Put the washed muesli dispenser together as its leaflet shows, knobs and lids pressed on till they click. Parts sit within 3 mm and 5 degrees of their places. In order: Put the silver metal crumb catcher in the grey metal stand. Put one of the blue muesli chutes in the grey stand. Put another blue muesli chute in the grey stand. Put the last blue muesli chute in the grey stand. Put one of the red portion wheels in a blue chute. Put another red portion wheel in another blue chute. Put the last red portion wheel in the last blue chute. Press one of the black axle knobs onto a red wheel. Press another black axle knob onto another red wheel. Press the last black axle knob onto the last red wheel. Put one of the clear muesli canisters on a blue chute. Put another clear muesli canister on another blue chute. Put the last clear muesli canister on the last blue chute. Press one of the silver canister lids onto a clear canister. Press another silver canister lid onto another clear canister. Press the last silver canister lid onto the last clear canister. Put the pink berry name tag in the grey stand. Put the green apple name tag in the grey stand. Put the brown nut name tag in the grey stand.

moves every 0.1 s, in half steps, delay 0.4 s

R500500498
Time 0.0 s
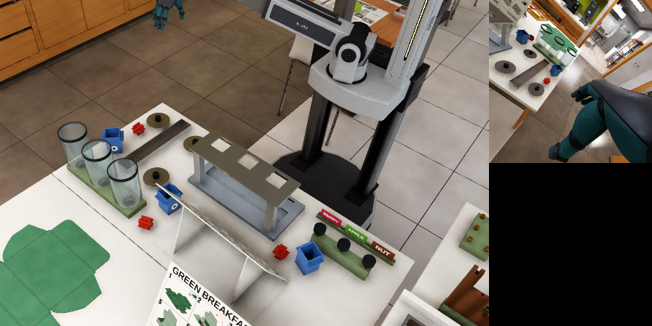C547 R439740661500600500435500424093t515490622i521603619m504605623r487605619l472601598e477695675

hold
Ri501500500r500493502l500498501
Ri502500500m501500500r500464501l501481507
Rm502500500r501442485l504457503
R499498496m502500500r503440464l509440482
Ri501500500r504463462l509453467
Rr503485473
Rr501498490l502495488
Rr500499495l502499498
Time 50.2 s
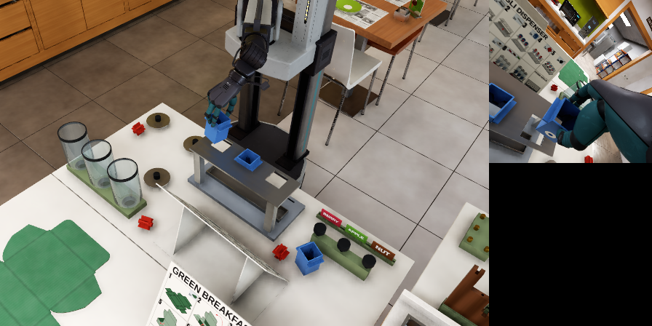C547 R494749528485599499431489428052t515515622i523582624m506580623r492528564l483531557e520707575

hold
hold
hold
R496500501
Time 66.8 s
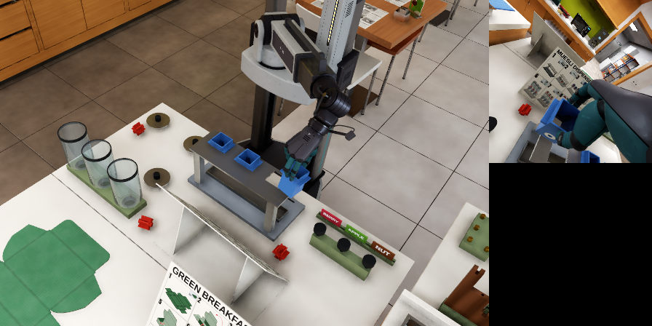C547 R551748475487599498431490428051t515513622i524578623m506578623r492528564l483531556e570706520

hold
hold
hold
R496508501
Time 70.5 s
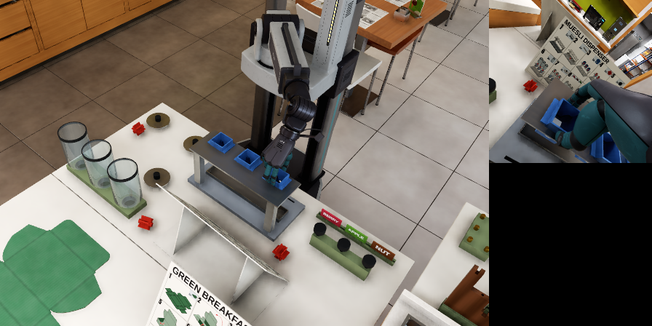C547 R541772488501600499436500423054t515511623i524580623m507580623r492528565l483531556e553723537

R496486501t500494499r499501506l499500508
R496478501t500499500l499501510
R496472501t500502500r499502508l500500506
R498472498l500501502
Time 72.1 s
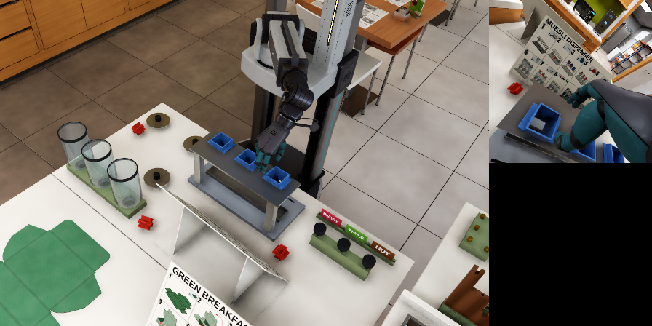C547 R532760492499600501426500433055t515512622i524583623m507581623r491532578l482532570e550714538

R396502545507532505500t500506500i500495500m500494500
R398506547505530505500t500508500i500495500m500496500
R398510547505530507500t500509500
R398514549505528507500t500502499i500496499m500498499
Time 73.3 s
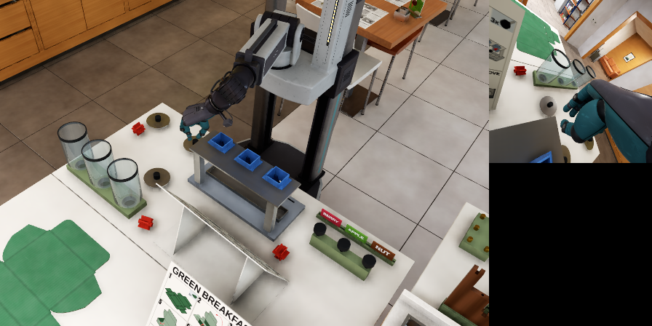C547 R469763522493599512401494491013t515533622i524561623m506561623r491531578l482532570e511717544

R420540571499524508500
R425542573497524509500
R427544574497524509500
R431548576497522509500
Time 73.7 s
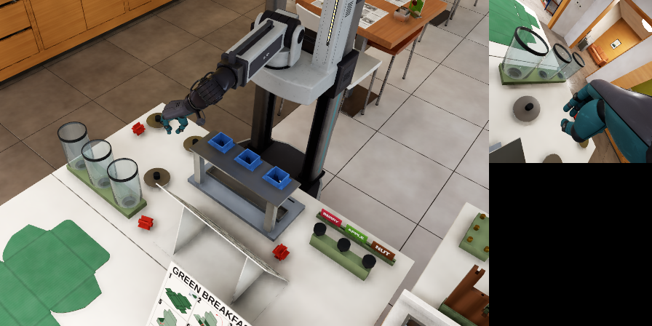C547 R451770536492599513401491509013t515534622i524562622m506561623r491531578l482533570e497723550

R433550577498522511500
R436552579498524511500
R439554577498524511500
R444558578498522512500
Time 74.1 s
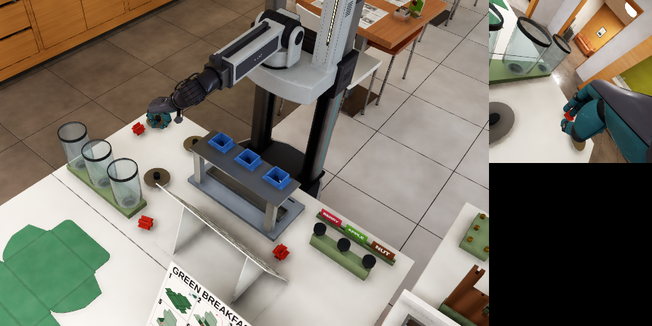C547 R436779551489599513405486526013t515534622i524562623m506561623r491531578l482533570e485731559

R448564577498522512500
R454568570498522512500
R468564552500518510500
R479554534501512508500
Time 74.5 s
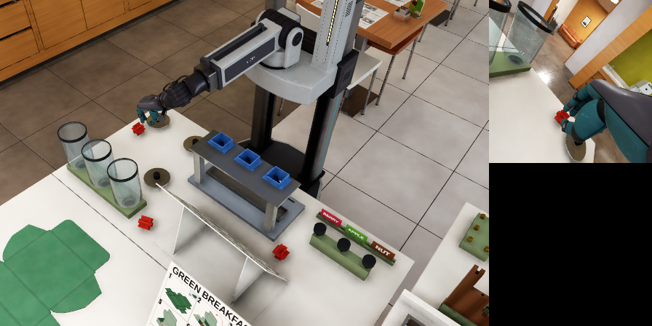C547 R423790567485598513412481542013t515534622i524562623m506561623r491531578l482533570e475741568

R490532516501508504500
hold
hold
hold
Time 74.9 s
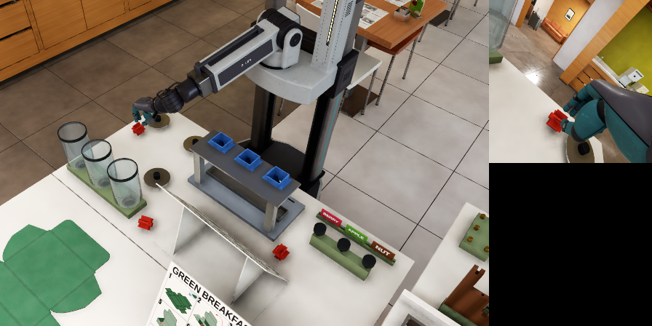C547 R414803580479597514420475554013t515534622i524562623m506561623r491531578l482533570e468754576

hold
hold
R498502498
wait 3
R498512500
R496524501
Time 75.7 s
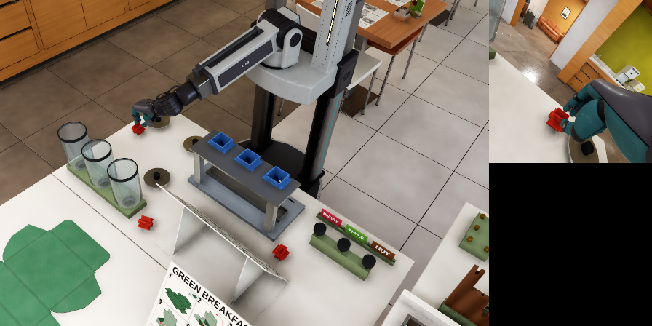C547 R414806582478597515422474556013t515534622i524562623m506561623r491531578l482533570e467757576

R496528501
R496526501
R498518500
hold
hold
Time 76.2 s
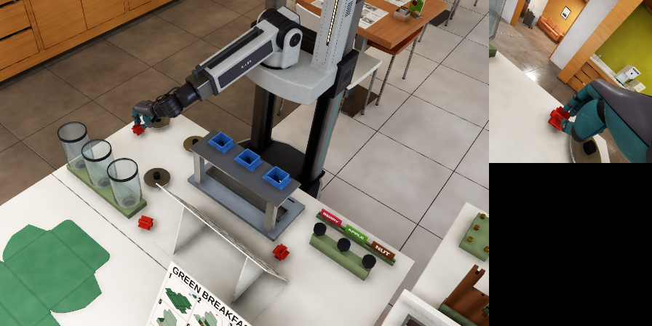C547 R413808582478597515422474556013t515534622i524562623m506561623r491531578l482533570e467760576

hold
Rt500503500i500499500m500497500
Rt500504500i500498499m500496500
Rm500495500
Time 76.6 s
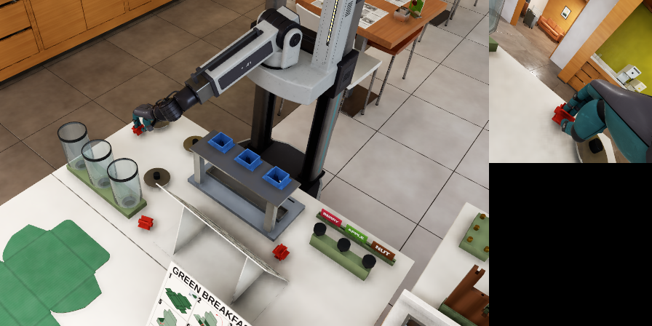C547 R413812582478597515422474556013t515534622i524562623m506561623r491531578l482533570e466763576

R498500500t500503500i500499500m500495500
Rt500503500i500501501m500499500
Rt499503501m500501500
Rt499504500i500499500
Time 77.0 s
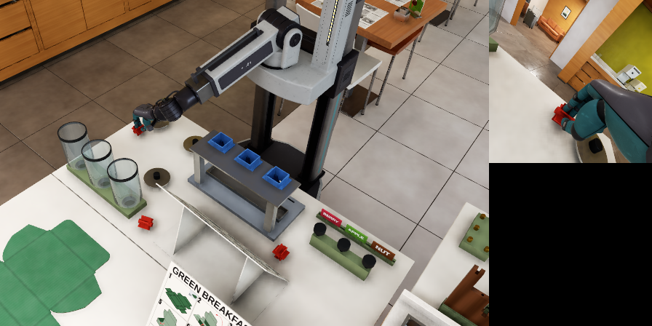C547 R413812582478597515422474556008t515537622i524560622m506558623r491531578l482533570e466762576

Rt500504500i500496499
Rt500504500
Rt500500499i500501500
Rt501506497i499498499m500496498r500500499l501500500
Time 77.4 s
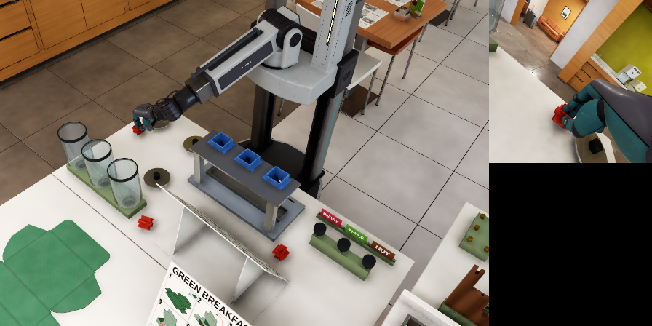C547 R413812582478597515422474556004t515540622i524560622m506558623r491531578l482533570e466762576

Rt501511495i499495499m499493497r500499496l501499497
Rt502515493i499493498m499492496l502499496
Rt502514494i499493498r500499496
Rm500493497r500499496l502500496
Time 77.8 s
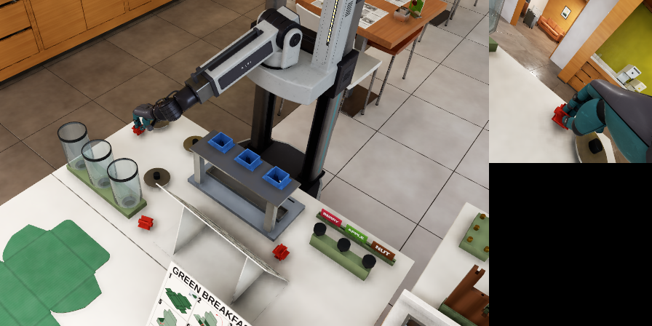C547 R413812582478597515422474556003t515541622i524559622m506558623r491531578l482533570e466762576

Rr500499496l501499496
Rt501513494r500499496l501499496
Rr500499496l501499496
Rr500499496l501500496
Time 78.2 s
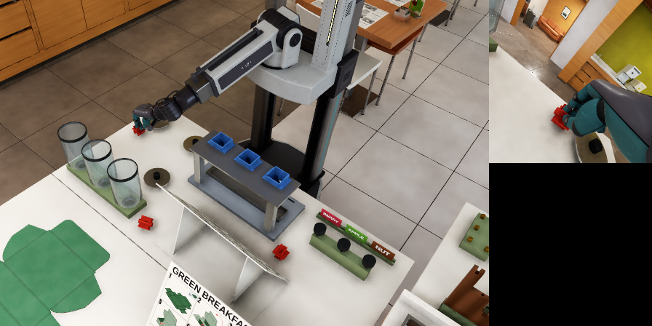C547 R413812582478597515422474556000t515543621i524557622m506556622r492530574l483531566e466762576

R498490498r500499496
R498470498r500499496l500500498
R509450491500500498500
R523436476497502496500
R538432459497502496500t501512495r500501497l500501499
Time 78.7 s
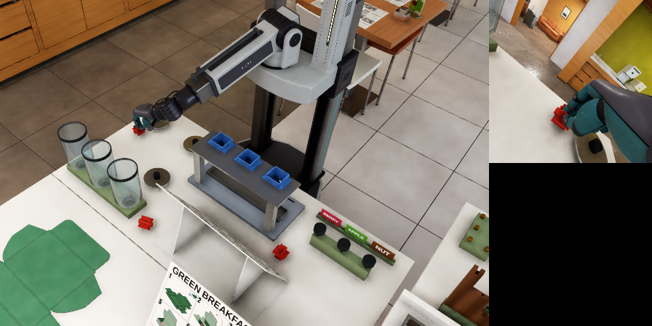C547 R413811582478597515422474556000t515543621i524557622m506557622r492529569l484530559e466762576

R552438447497502496500
R561442440495502495500
R565446435495504495500
R567448435495504495500
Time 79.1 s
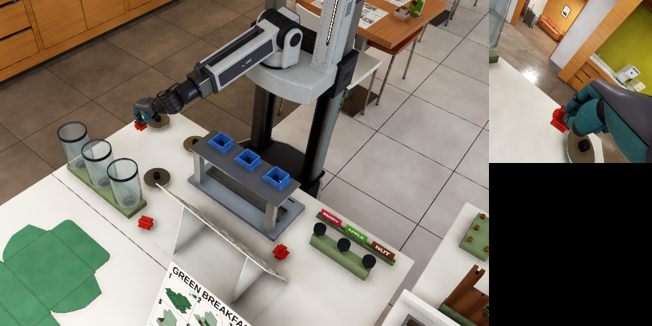C547 R416800579480597514422476557000t515544621i524557622m507557623r492528566l483530557e468754575

R569450436497502494500
R569452438495502495500
R569450438495502493500
R569450440495502495500
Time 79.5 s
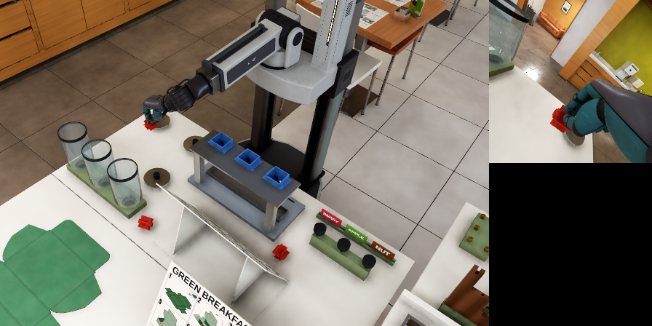C547 R430788566483598511422480559000t515544621i524557622m507557623r492529564l483531556e477743566

R572448442493502495500
R572448446493502495500
R575450448493500495500
R577452451491500495500
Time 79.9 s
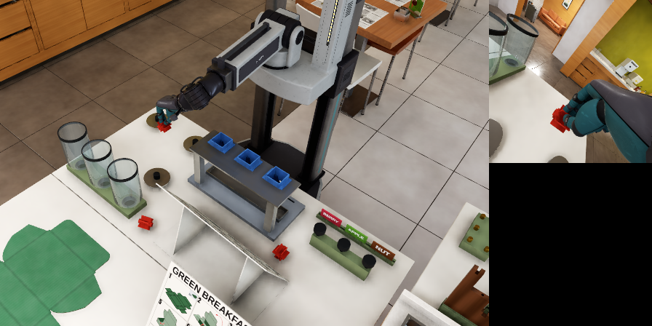C547 R445777553486599508422484561000t515544621i524557622m507557623r492529564l483531556e488733557

R580452453491500495500
R582456456491500495500
R588460458491500497500t501511496i498493498r500500498l501500501
R591468461491500497500
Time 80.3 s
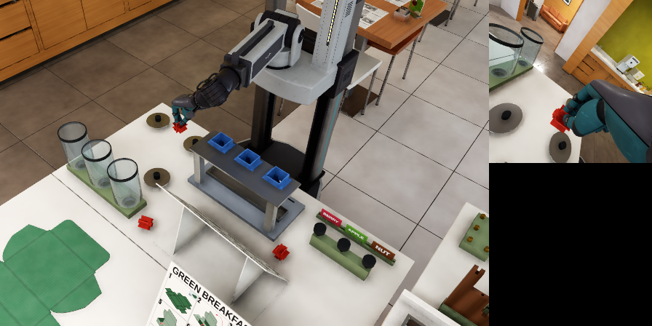C547 R461766542488599503423489562000t515544621i524557622m507557623r492529564l483531556e500723549

R594476465489500496500
R581490473491500495500
R558504481493500495500
R531512489495500497500
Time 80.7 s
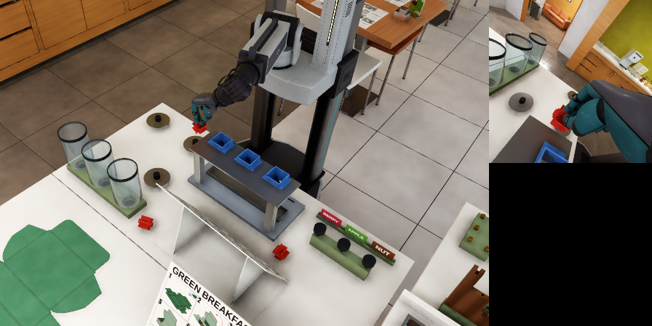C547 R479757533490599497422494563000t515544621i523557622m507557623r492529564l483531556e514714544

R512508496
hold
R498500498500500498500
hold
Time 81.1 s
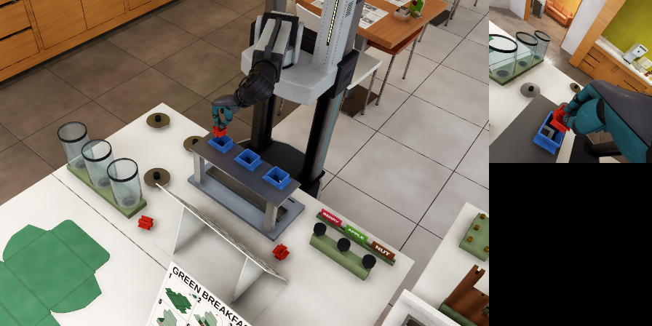C547 R494756528492599491422499563000t515544621i523557622m507557623r492529564l483531556e526711541

R498508498498498500500
R498520498496494503500
R498528498497494505500
R496528499
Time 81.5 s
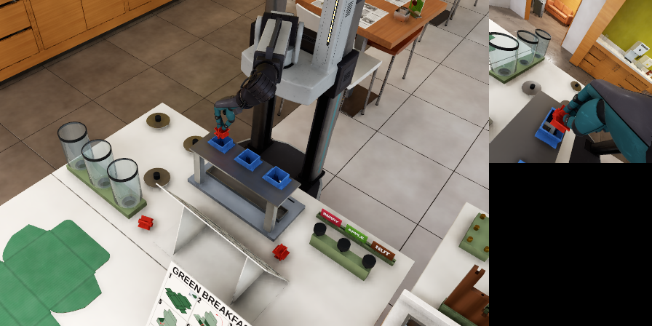C547 R496756527492599491422500563000t515544621i523557622m507557623r492529564l483531556e528711541

R496524499
R496516499
R498510500
R501504504
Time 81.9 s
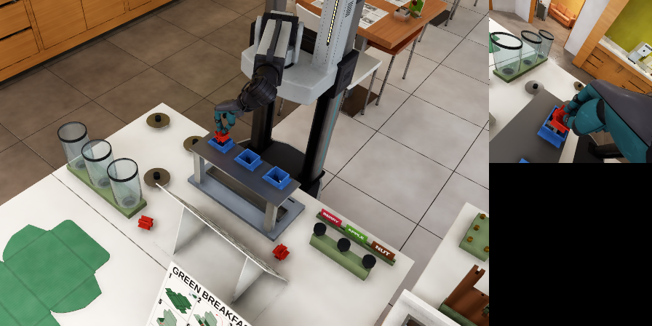C547 R496760527491599489420499560000t515544621i523557622m507557623r492529564l483531556e529714543

R501504504500500498500
R498504502503500495500
R494508499509500492500
R491508495513500490500
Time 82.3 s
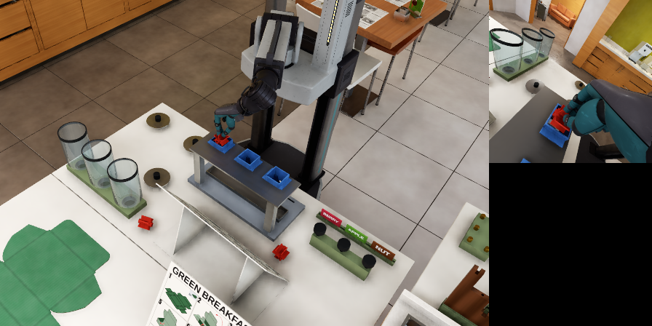C547 R496764527490599489420499560000t515544621i523557622m507557623r492529564l483531556e529718543

R491506493511500490500
hold
hold
hold
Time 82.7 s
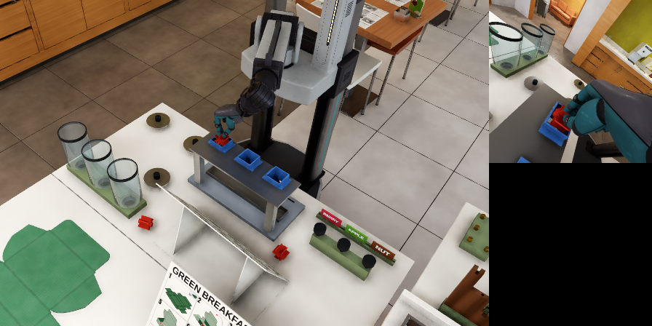C547 R496765527494600493420500560000t515544621i523557622m507557623r492529564l483531556e528718542

hold
hold
R496500501
hold
hold
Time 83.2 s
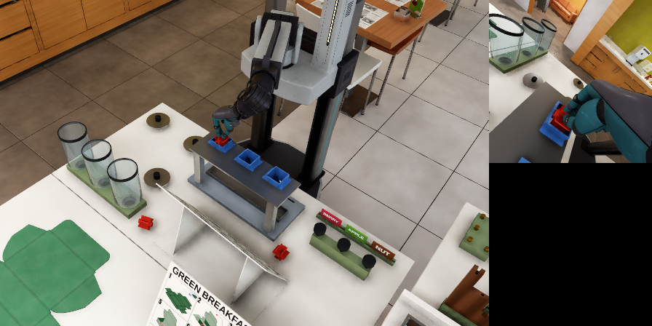C547 R495766527497600496420500560000t515544621i523557622m507557623r492529564l483531556e526718539

hold
R496518501t500510496
R496532499502500500500
R496534499
R498528498
R498516500
hold
R498500500
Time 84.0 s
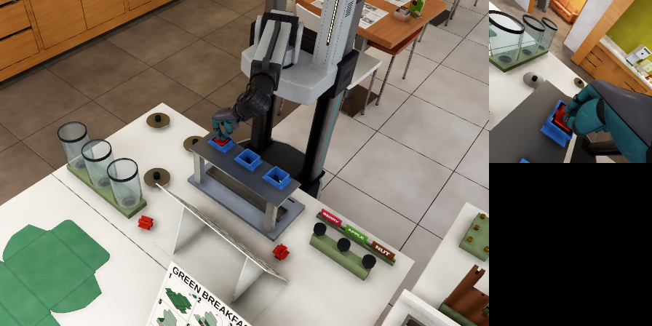C547 R495768527497600496420500560000t515543621i523557622m507557623r492529564l483531556e526721539

hold
Rt501508497i500495499m499494498r500500499
R496498501t500503499i500498499m500498499
Rt500499500i499500500m500501500r499500500l500500499
R498498500i499501500r499500500l500500499
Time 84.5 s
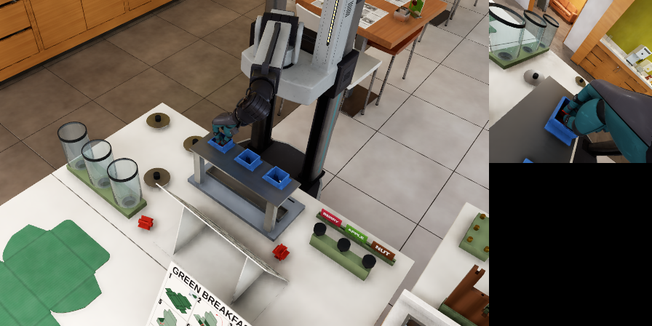C547 R495773526497600497420500560000t514543621i523557622m507557623r492529564l483531556e526724539

Rt500499500m500501500r500500499l500500501
R498498500i500502501r501500500l500500501
R496496499t500497500i500503501m500503500
R496492499t500496500i500504501m500504500
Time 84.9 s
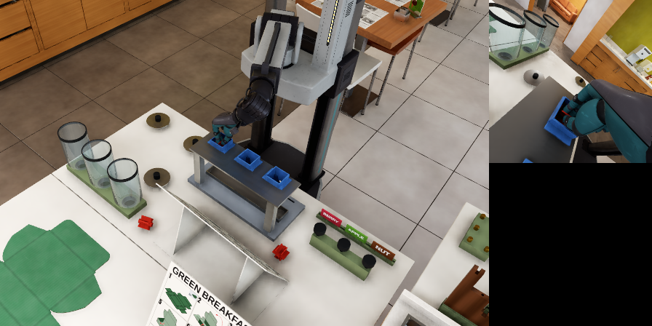C547 R495773527497600497420500560001t514542622i523558622m506558623r492528564l483531556e526724539

R496488501t500494500m500503500r499500503l500499504
R498482500i501501500m500501500r499501506l500499507
R498478500t501497500m500499500l500500506
R498472500t501498500i501499500r499502508l500501508
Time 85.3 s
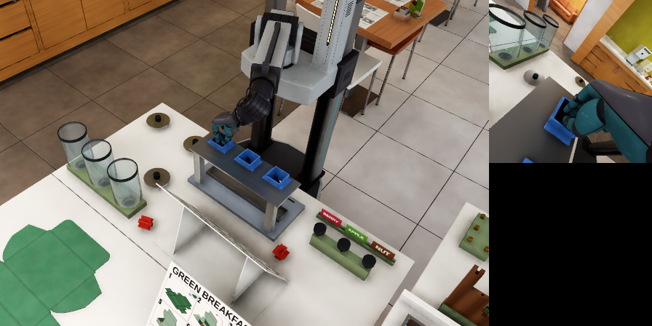C547 R495772526497600497420500560004t514541622i523560622m506559623r493529564l483531556e526723539

R496470501r499502506
R496480501r500502506l500501505
Rr500501503l500502504
Rl500501502
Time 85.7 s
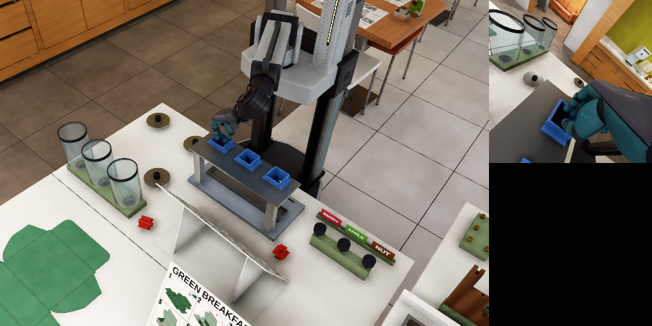C547 R495768526497600497420500560012t515535622i523562623m506562623r492529570l482530562e526721538

R498500498l500501502
hold
hold
R487492494496506499500l500500501
R475484486491512497500
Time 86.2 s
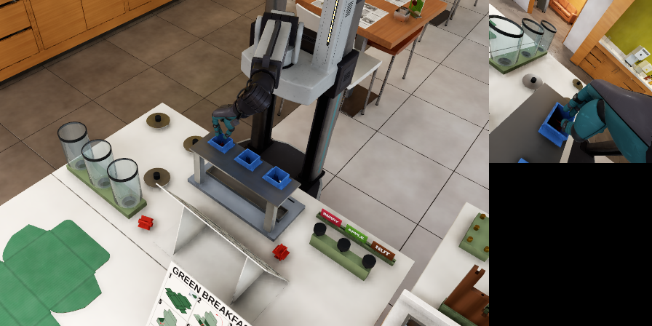C547 R495764527497600497420500560013t515534622i524561623m506561623r491532578l482532569e526717539

R457484470487520496500
R441492459483528495500
R434502452483532495500
R433510450483532495500
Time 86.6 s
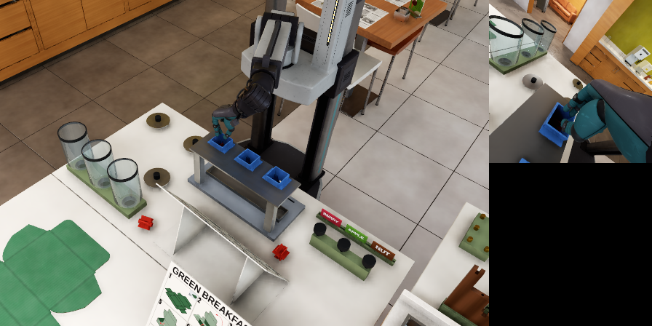C547 R494764526497600496421500561013t515534622i524561623m506561623r491532578l482532570e525717538

R437520449485532494500
R439528451485532494500
R438536451485534494500
R440540453487532494500
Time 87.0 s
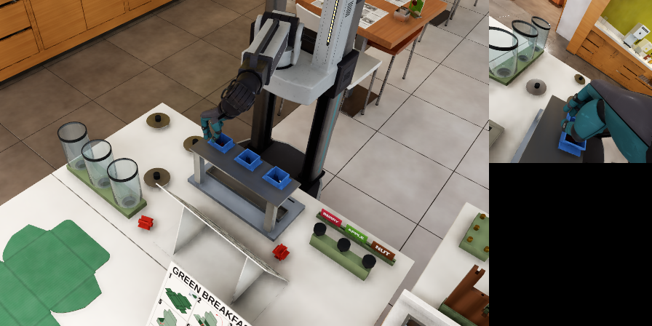C547 R484762518499599486434510575013t515534622i524561623m506561623r491532578l482532570e513713530

R442544453487532494500
R440548453485534494500
R439550451485534494500
R439552451485532494500
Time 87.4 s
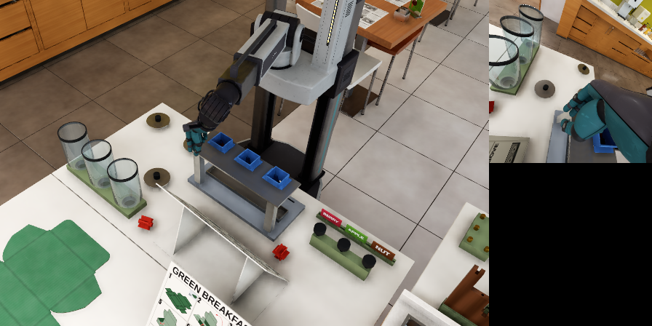C547 R473767508499597476452520585013t515534622i524561623m506561623r491532578l482532570e497716519

R438552451485532494500
R438554451485532492500
R438556451485532492500
R441558451485532494500
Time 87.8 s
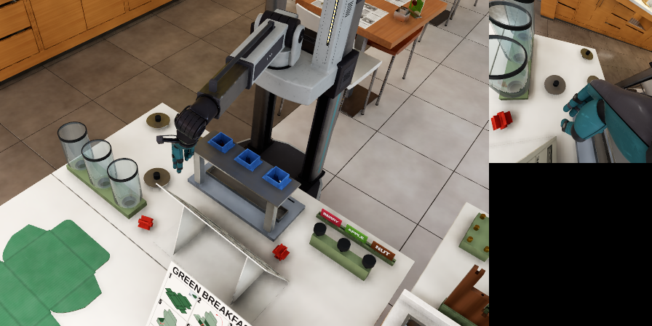C547 R459778496496594467478532592013t515534622i524561623m506561623r491532578l482532570e482723510

R444560452485532494500
R450564455487530494500
R464560465489524496500
R480548477493514497500
